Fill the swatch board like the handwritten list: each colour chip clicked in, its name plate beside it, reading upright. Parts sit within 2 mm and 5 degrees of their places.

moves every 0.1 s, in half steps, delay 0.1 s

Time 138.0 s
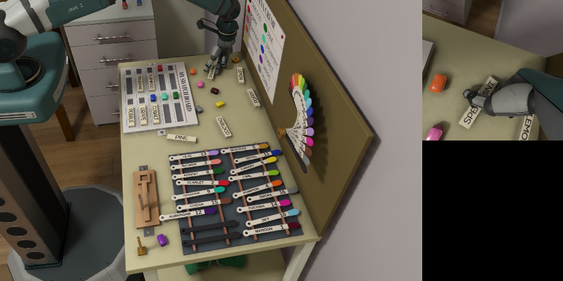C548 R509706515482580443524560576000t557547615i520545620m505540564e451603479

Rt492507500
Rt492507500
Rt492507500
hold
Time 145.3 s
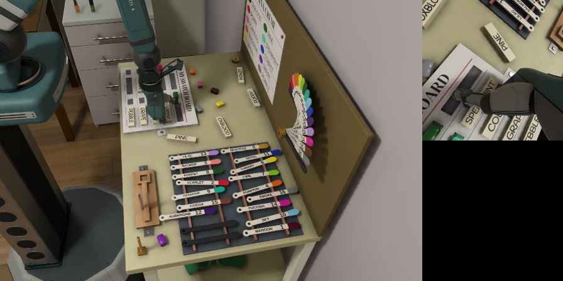C548 R463704463496580560505560420000t574530613i520545619m505540564e439559449

R496496499
R496488499
R498482499t499502500
R502478494500498500500t495506501
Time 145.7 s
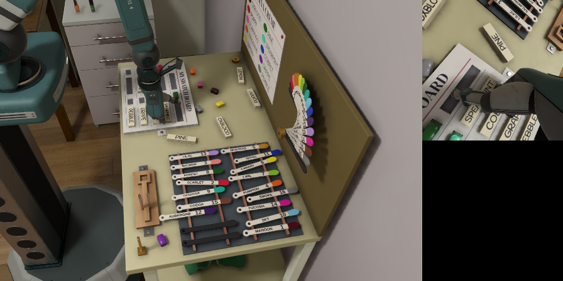C548 R462702463496580560505560420000t574531612i520545619m505540564e438557449

R504480488t492509502
R508486473500496500500t492508502
R515496458500492500500t494506501
R520500439500490500500t496504500
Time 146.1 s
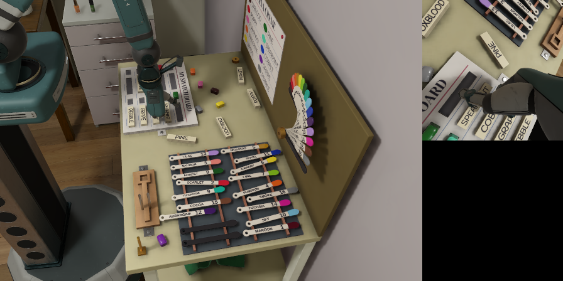C548 R463699459495580560507560420000t566539615i520545619m505540564e436555446

R525500423500490500500
R532500405500488500500
R533500394500488500500
R532500388500488500500
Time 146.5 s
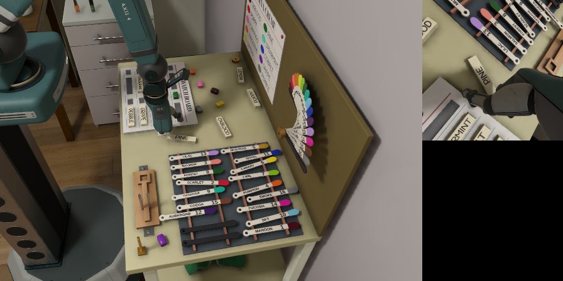C548 R470699439489580559514560421000t563542614i520545619m505540564e439556431

R529500385500488500500
R525500385500488500500
R520500384500488500500
R516500386498490499500
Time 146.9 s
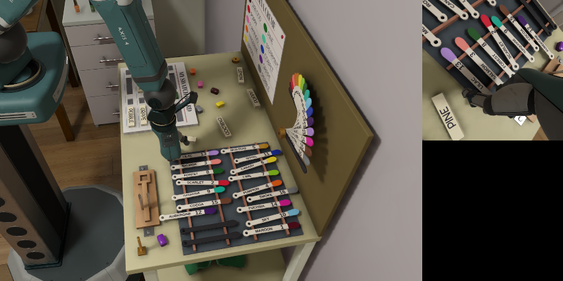C548 R475699414484580558521560423000t563542614i520545619m505540564e439559415

R512500385498492499500
R506500385500494500500
R501500386500496500500
R496500385
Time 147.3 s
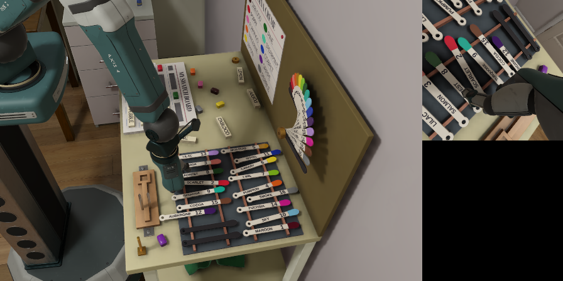C548 R476699390481580558524561424000t563542614i520545619m505540564e437563402

R492500384
R489500384
R485500386
R485500396
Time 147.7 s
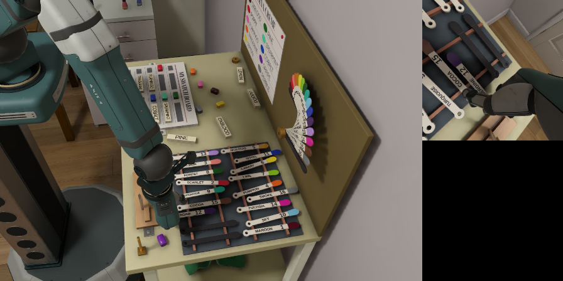C548 R474699365481580558524561424000t563542614i520545619m505540564e433568389

R483500408
R485500425
R489500440
R493502461
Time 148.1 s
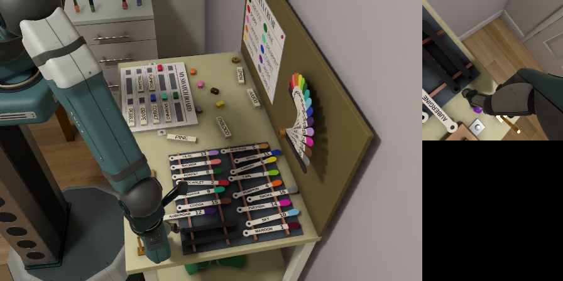C548 R471699348481580558524561424000t563542614i520545619m505540564e430573381

R496504476
hold
R500502497
hold
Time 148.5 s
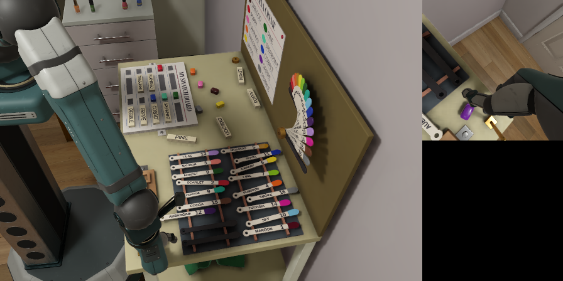C548 R470700345481580557525560424000t563542614i520545619m505540564e430574379

hold
R496502512500496500500t501498500
R491504524500492500500
R492506529500490500500
R492508527500490500500
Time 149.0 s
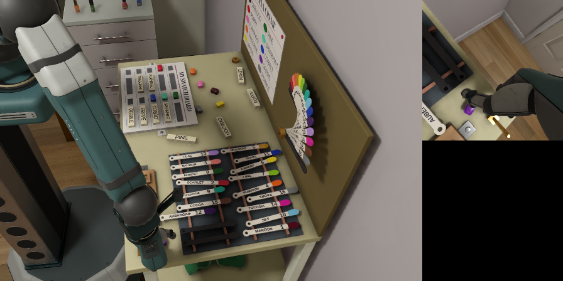C548 R469701349479580556528560425000t564541614i520545619m505540564e430573381

R495516516
R498524506
R499524502
R500516500
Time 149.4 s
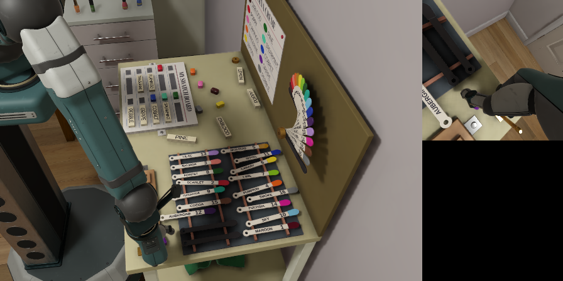C548 R468704351477580556530560426000t564540614i520545619m505540564e431574381

R500508500
hold
hold
hold
Rt491510500
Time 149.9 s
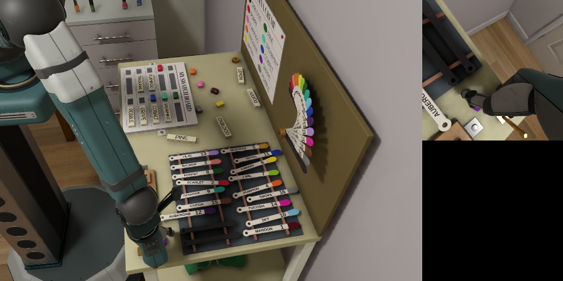C548 R468706351477580556530560426000t564540614i520545619m505540564e432576380

hold
Rt491509500
Rt492507500
Rt492505500
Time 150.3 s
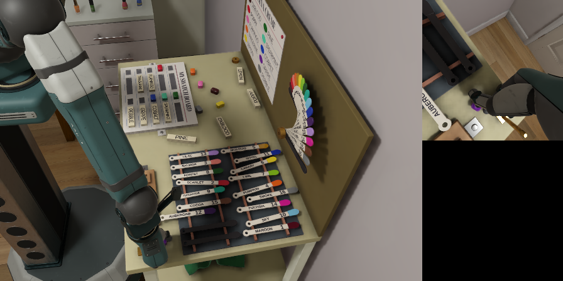C548 R468706351477580556530560426000t553551615i520545619m505540564e432576380

Rt493504500
Rt493502501
Rt493502501
Rt493502501
Rt493502501
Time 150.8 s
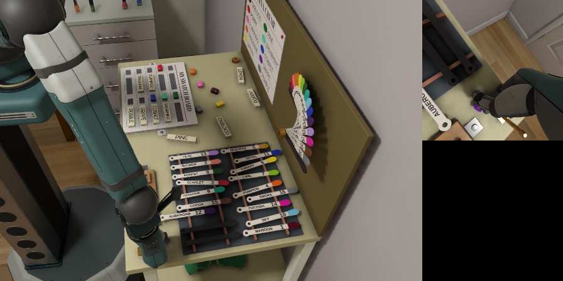C548 R468706351477580556530560426000t549552615i520546620m505540564e432575380

Rt493501501
Rt494501501
R500498500
R500490500
R499480502500498500500
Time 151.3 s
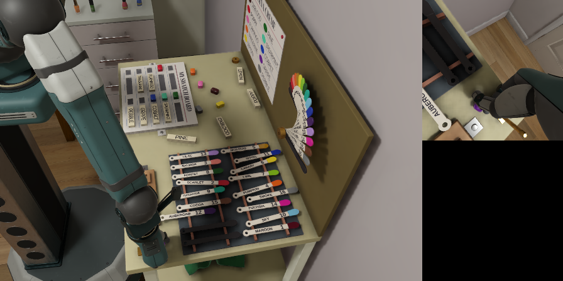C548 R468706351477580556530560426000t548552615i520545619m505540564e431575380

R501468506500496500500
R504462511500494500500
R509466525500484500500
R513476541500474500500
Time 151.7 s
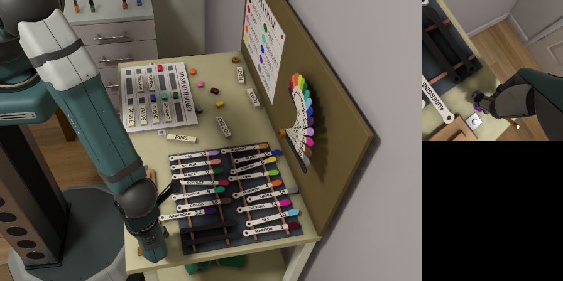C548 R468699353475580555533560427000t548552615i520545619m505540564e430570384

R521488560500464500500
R525496575500454500500
R528500594500442500500
R531500609500434500500
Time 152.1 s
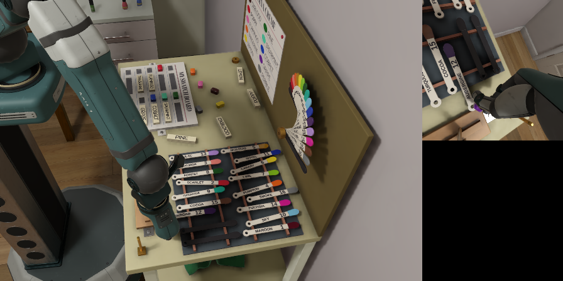C548 R472696366461580545553560440000t548552615i520545619m505540564e434566392

R531500619500428500500
R529500622500426500500
R520500623502426501500
R515500624502426501500
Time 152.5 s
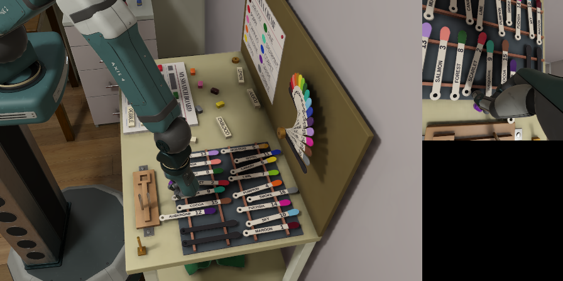C548 R478697390443580519576560475000t548552615i520545619m505540564e440564407

R506500625500426500500
R496500624500426500500
R487500623500426500500
R479500624500426500500
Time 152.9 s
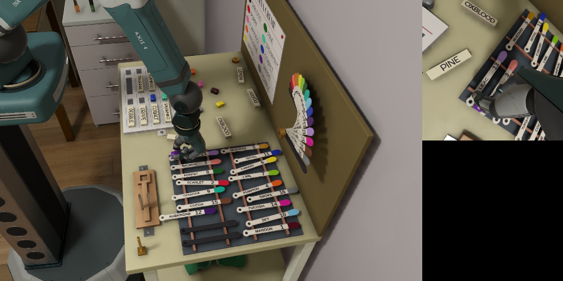C548 R479697412441580490579560513000t548552615i520545619m505540564e443562419

R469500623500426500500
R461500624500426500500
R452500622500426500500
R443500621500426500500
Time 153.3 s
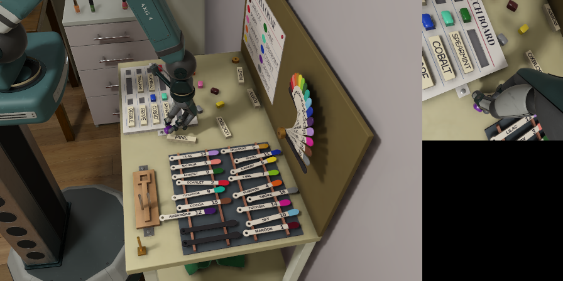C548 R473697437454580461561560552000t548552615i520545619m505540564e441559437

R437500618500428500500
R434500613500432500500
R435500602500438500500
R440500585500448500500
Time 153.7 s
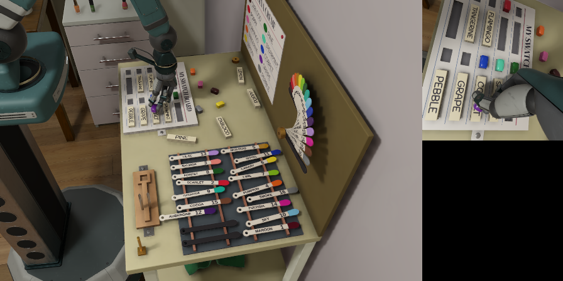C548 R460697464484580442522560577000t548552615i520545619m505540564e433556458

R452500567500460500500
R466504550500470500500
R478512531500480500500
R486520517500490500500
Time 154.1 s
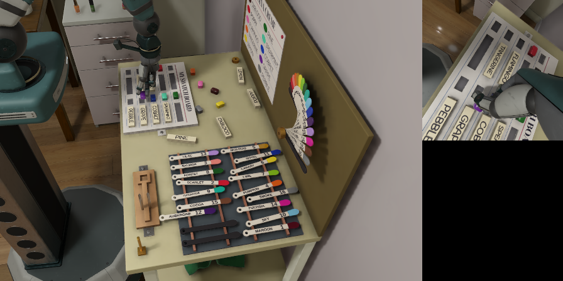C548 R451697477501580440499560580000t548552615i520545619m505540564e428556466

R495524506500496500500
R499522502
R500512500
R500504500
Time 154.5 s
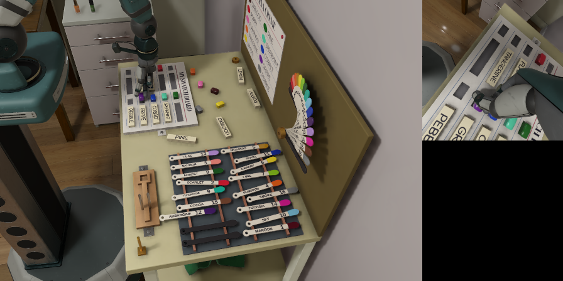C548 R450702478502580440497560580000t548552615i520545619m505540564e430559469

hold
hold
R501504498
R501508498
R501508498
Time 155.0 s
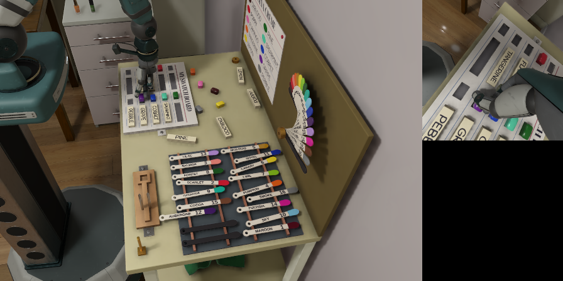C548 R450702478502580440497560580000t548552615i520545619m505540564e430560469

R501506498
R500506500
R500508500
hold
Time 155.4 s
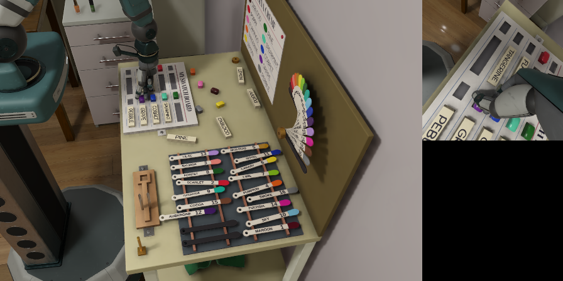C548 R450704478502580440497560580000t549551616i520544619m505540564e431561470

R501504498
R500504497
hold
hold
R501504498
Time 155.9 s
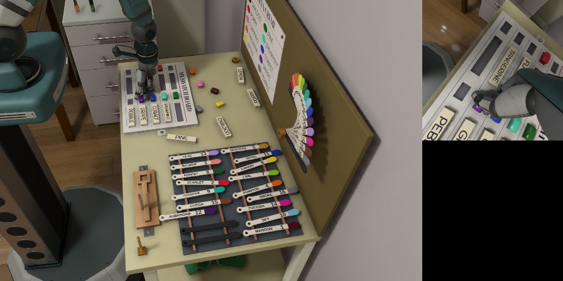C548 R450704478502580440497560580000t549551616i520543618m505540564e431561470

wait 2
Rt505489503i500501500
Ri500501500
R501504498t502489504i500499500
Rt504489502i500499500
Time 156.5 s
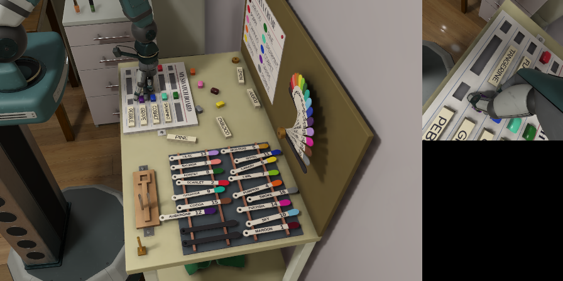C548 R450704478502580440497560580000t553541619i520543618m505540564e431561470

Rt506490500
Rt507494499
Rt507498498
Rt508501497
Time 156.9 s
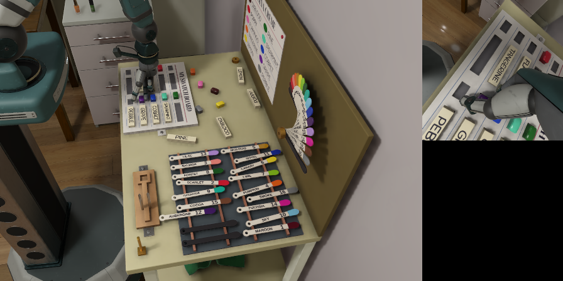C548 R450704478502580440497560580000t560533618i520543618m505540564e431561470

Rt508501497
Rt508501496
Rt507501496
Rt507501495
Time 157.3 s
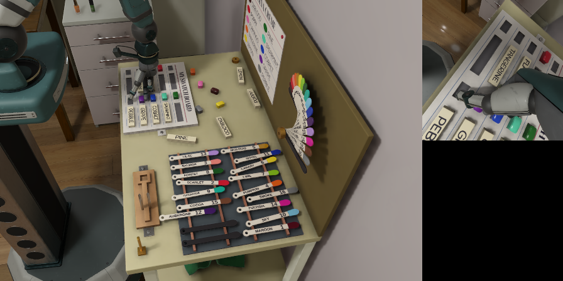C548 R450704478502580440497560580000t571534614i520543618m505540564e431561470

R501500498t506501496
R504498498
R506496499
R504488501
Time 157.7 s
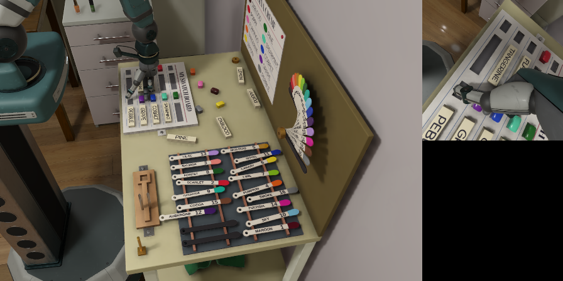C548 R451704478502580440497560580000t576535610i520543618m505540564e432561470

R504482501t494503503
R510478503500502500500t490505504
R523478506500506500500t490506504
R550486511500512500500t493505502
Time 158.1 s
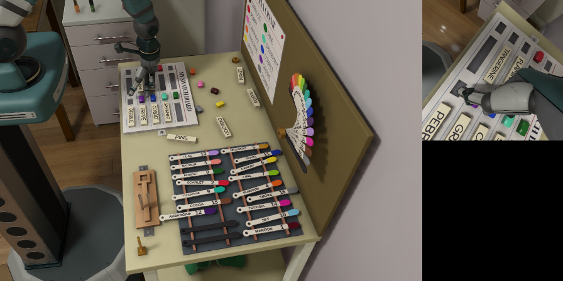C548 R454700478501580440499560580000t567539614i520543618m505540564e430559468

R575496518500516500500t496503501
R594500523500520500500
R600500525500520500500t498501500
R603500525500514500500
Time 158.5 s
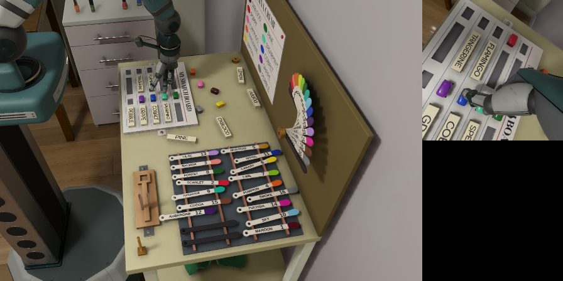C548 R471699483493580440509560579000t563542615i520543618m505540564e437564467

R603500528500506500500
R600500528
R593500528
R571502520501500498500
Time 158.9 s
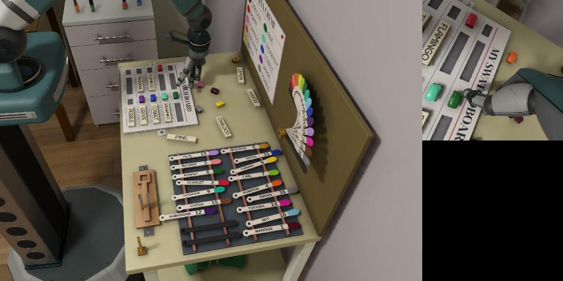C548 R492699489491580440511561579000t562543614i520543618m505540564e445575468

R547504512
R522502505
hold
hold
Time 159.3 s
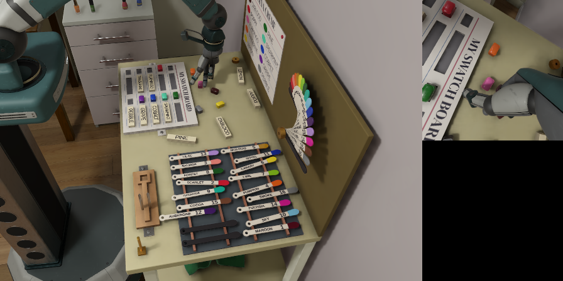C548 R499700490491580440511560579000t562543614i520543618m505540564e447579468

hold
Ri500503501
hold
hold
hold
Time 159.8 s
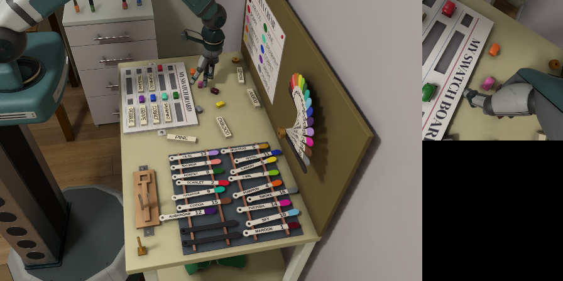C548 R499700490491580440511560579000t562543614i520546619m505540564e447579468

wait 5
R500502510500502500500t500499500
R501504521
R502506532
R504504537
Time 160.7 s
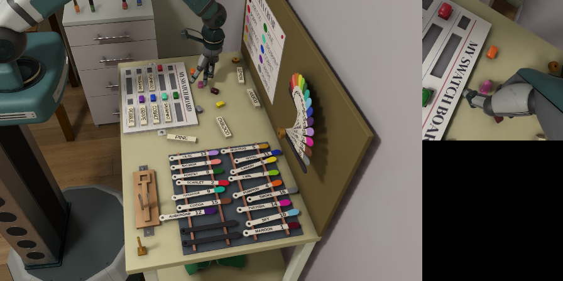C548 R499700493491580440512560579000t562542614i520546619m505540564e447580469

R502504532500502500500
R501506524
R502514514
R500524503
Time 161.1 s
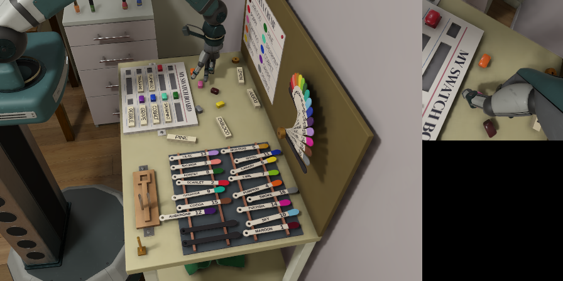C548 R499702500490580440513560579000t562542614i520546619m505540564e448584473

R500524500
R501516498
R500508500
hold
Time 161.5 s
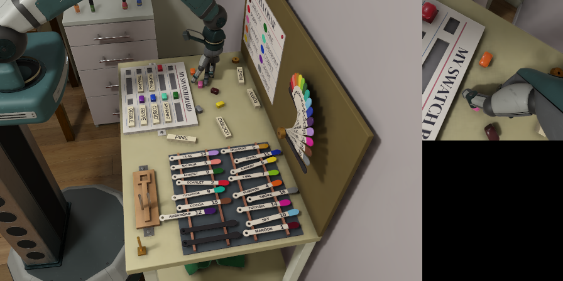C548 R499706499490580441513560579000t562542614i520546619m505540564e449587474

hold
hold
Rt491509500
hold
Rt492509500
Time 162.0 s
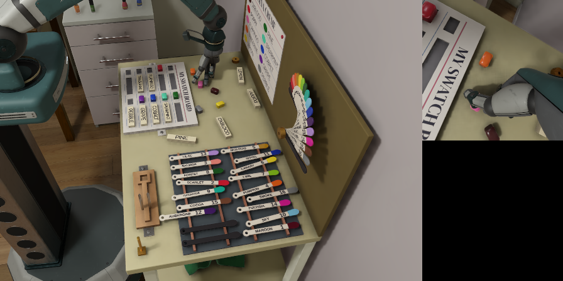C548 R499706500490580441513560579000t558546615i520546619m505540564e449587474

Rt492507500
Rt493505500
Rt493503501
Rt493502501i500498500
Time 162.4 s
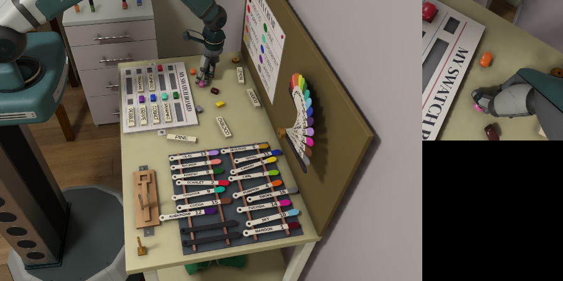C548 R499706500490580441513560579000t549553615i520546619m505540564e449587474

Rt493501501
Rt493500502i500497500
Rt493500502i500498500
Rt493500502i500500499
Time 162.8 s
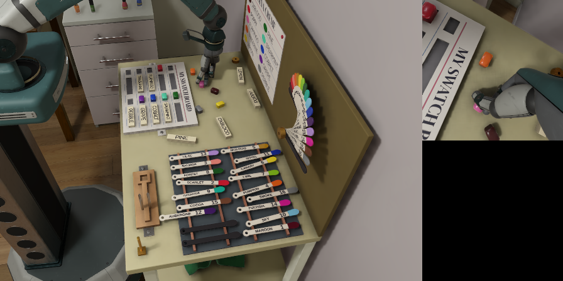C548 R499706500490580441513560579000t548551616i520543620m505540564e449587474

Rt493499502i501503500
hold
R501492498
R498480499t494500501
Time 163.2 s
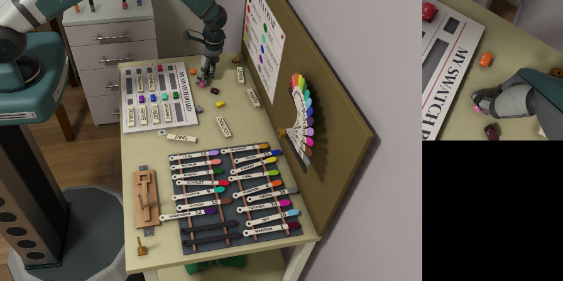C548 R499705500490580441513560579000t548550616i520544618m505540564e448586473

R493466502500498500500
R481462508500494500500t494500502
R461466517500488500500i500501501
R438476527500484500500
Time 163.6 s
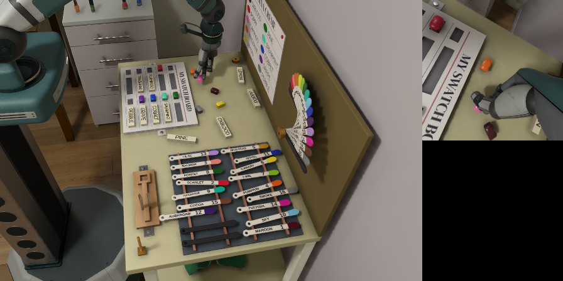C548 R495698501493580440509560579000t549550616i520544619m505540564e445580474

R420488534500482500500
R413496536500482500500
R410500536499484502500
R407500537499488502500
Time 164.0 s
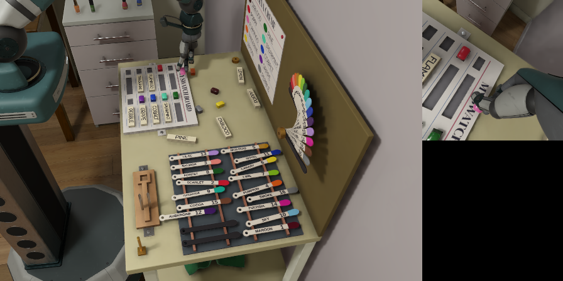C548 R478697509501580440499560580000t548550616i520544619m505540564e436572479

R409500535
R410500533500498500500
R418500530
R431502527
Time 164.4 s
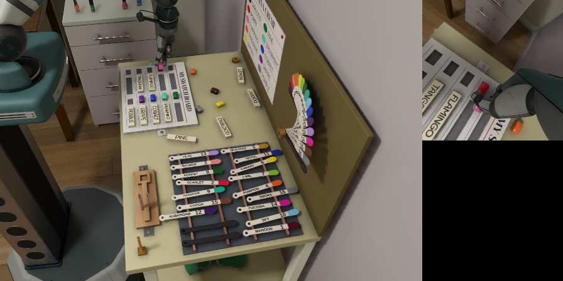C548 R459697516503580440496560580000t548550616i520544619m505540564e426568484

R452510518
R471520510
R489524504
R497522500
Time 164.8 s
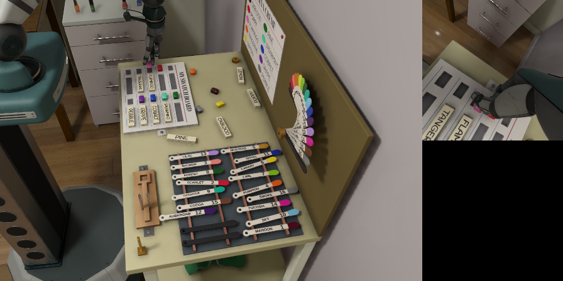C548 R452700519502580440496560580000t548550616i520544619m505540564e423568486

R500514500
hold
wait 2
R501502498
R502504497
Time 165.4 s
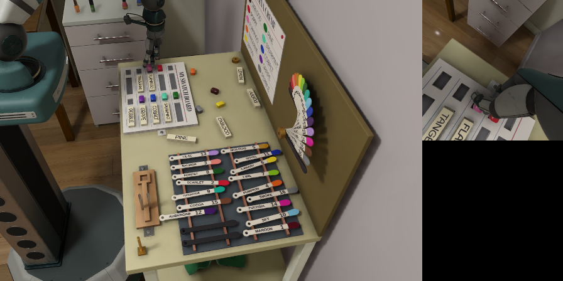C548 R452702519503580440497560580000t548550616i520544619m505540564e424570488

R501506498
R500508500
R500508500
R500508500
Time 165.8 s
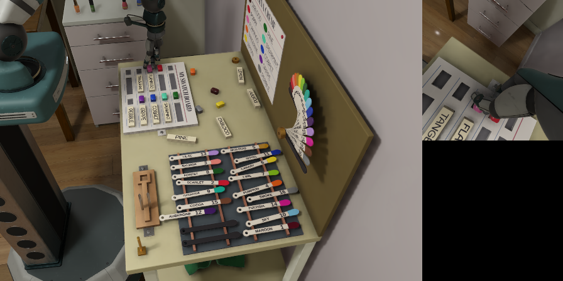C548 R452703519502580440497560580000t548550616i520544619m505540564e425571488

R498504499
R500502497
R498502496
hold
